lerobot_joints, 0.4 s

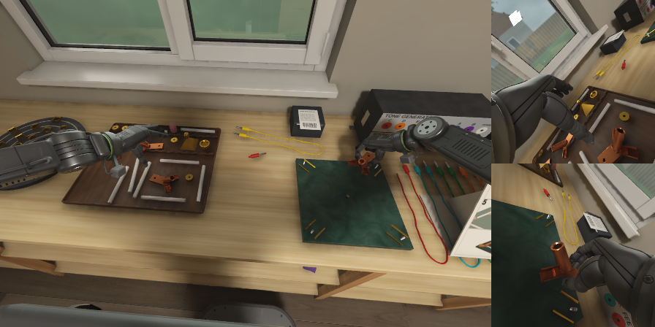R joints 71 53 -92 59 123 -46 -56, 595 -354 74, -5 4 -100, 71 70 0, 22, tips 11 20 105, 20 55 105, 5 56 105, -9 36 47, -18 35 42. L joints 100 80 -124 117 38 -16 49, 510 287 174, 31 -15 -94, -85 40 -34, 81, tips 13 10 103, 18 -89 104, 3 -90 105, -11 -90 102, -24 -88 86. Torso joints 741. Base. Head 4 52. Camera 128 3 624, 61 5 -79, 7 -100 0
{"right_j1.pos": 71.3, "right_j2.pos": 53.2, "right_j3.pos": -92.2, "right_j4.pos": 59.4, "right_j5.pos": 123.2, "right_j6.pos": -45.9, "right_j7.pos": -55.7, "right_grip.pos": 27, "right_thumb_x.pos": 10.8, "right_thumb_y.pos": 20.4, "right_thumb_z.pos": 104.7, "right_index_x.pos": 19.6, "right_index_y.pos": 54.8, "right_index_z.pos": 105.5, "right_middle_x.pos": 4.7, "right_middle_y.pos": 55.6, "right_middle_z.pos": 105.1, "right_ring_x.pos": -8.9, "right_ring_y.pos": 36.0, "right_ring_z.pos": 46.9, "right_little_x.pos": -18.3, "right_little_y.pos": 35.1, "right_little_z.pos": 42.3, "left_j1.pos": 100.2, "left_j2.pos": 80.3, "left_j3.pos": -123.7, "left_j4.pos": 117.2, "left_j5.pos": 37.5, "left_j6.pos": -16.0, "left_j7.pos": 48.9, "left_grip.pos": 100, "left_thumb_x.pos": 12.7, "left_thumb_y.pos": 10.4, "left_thumb_z.pos": 103.3, "left_index_x.pos": 17.7, "left_index_y.pos": -89.1, "left_index_z.pos": 104.2, "left_middle_x.pos": 3.4, "left_middle_y.pos": -89.6, "left_middle_z.pos": 105.2, "left_ring_x.pos": -10.5, "left_ring_y.pos": -90.1, "left_ring_z.pos": 102.1, "left_little_x.pos": -23.7, "left_little_y.pos": -87.9, "left_little_z.pos": 85.7, "t1.pos": 741.5, "forward.pos": 0.0, "left.pos": 0.0, "turn_left.pos": 0.0, "pan.pos": 4.1, "tilt.pos": 52.1}

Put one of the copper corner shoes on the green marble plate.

{"right_j1.pos": 71.5, "right_j2.pos": 53.3, "right_j3.pos": -92.3, "right_j4.pos": 59.8, "right_j5.pos": 123.0, "right_j6.pos": -45.8, "right_j7.pos": -55.3, "right_grip.pos": 9, "right_thumb_x.pos": 15.0, "right_thumb_y.pos": 50.9, "right_thumb_z.pos": 93.0, "right_index_x.pos": 17.6, "right_index_y.pos": 38.4, "right_index_z.pos": 99.6, "right_middle_x.pos": 4.2, "right_middle_y.pos": 42.2, "right_middle_z.pos": 99.4, "right_ring_x.pos": -8.7, "right_ring_y.pos": 35.8, "right_ring_z.pos": 47.2, "right_little_x.pos": -17.8, "right_little_y.pos": 34.7, "right_little_z.pos": 42.6, "left_j1.pos": 100.3, "left_j2.pos": 80.4, "left_j3.pos": -123.8, "left_j4.pos": 117.1, "left_j5.pos": 37.7, "left_j6.pos": -15.8, "left_j7.pos": 48.7, "left_grip.pos": 100, "left_thumb_x.pos": 12.7, "left_thumb_y.pos": 10.4, "left_thumb_z.pos": 103.3, "left_index_x.pos": 17.7, "left_index_y.pos": -89.1, "left_index_z.pos": 104.2, "left_middle_x.pos": 3.4, "left_middle_y.pos": -89.6, "left_middle_z.pos": 105.2, "left_ring_x.pos": -10.5, "left_ring_y.pos": -90.1, "left_ring_z.pos": 102.1, "left_little_x.pos": -23.7, "left_little_y.pos": -87.9, "left_little_z.pos": 85.7, "t1.pos": 741.6, "forward.pos": 0.0, "left.pos": -42.5, "turn_left.pos": 0.0, "pan.pos": 4.0, "tilt.pos": 52.0}
